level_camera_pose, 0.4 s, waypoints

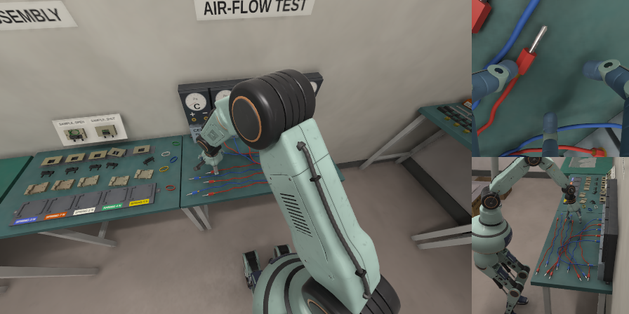R -114 662 439, -8 97 22, -31 -24 92, 73, tips 0 -45 147, 38 22 147, -39 22 147. Base. Head -10 54. Camera 693, 0 81 59, 100 0 0
R472666360492597522469476592073t500500500i500500500m500500500 B500500500 E500500

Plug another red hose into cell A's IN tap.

R470667365492597523470476592073 E499499
